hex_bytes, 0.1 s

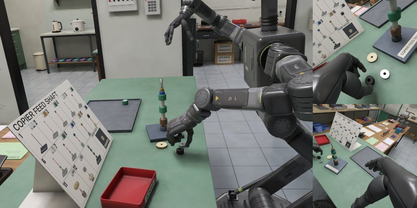R 106 202 1387, 13 91 -40, -95 0 -32, 96, tips 15 -12 123, 21 106 124, 4 106 125, -13 107 122, -28 104 102. L 56 498 904, 3 98 17, 98 1 -21, 23, tips 14 -20 124, 15 -73 125, 7 -44 74, -10 -40 66, -21 -39 59. Base. Camera 540, -2 35 94, 100 6 0

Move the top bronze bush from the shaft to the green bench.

8008008008008008000008008008008008008008008008008008008008008008008667DB6F9800800800D128007E6800800819800800800800800800800800800800800800800
